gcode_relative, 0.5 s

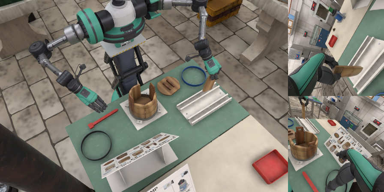R 371 -369 300, -7 15 -99, 91 42 0, 96, tips 15 -12 123, 21 106 124, 4 106 125, -13 107 122, -28 104 102. L 554 303 250, 4 36 -93, -98 18 3, 9, tips 16 -35 124, 24 -60 125, 6 -58 126, -10 -42 57, -22 -42 51. Base. Camera 1041 -443 1287, -48 26 -84, 53 85 -3

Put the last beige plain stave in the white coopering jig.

T2 G91 G1 X-91.6 Y-101.2 Z-4.0 A0.1 B-0.1 C-11.2 S0.0
T2 M100 (ring) -0.9 -0.7 -0.8
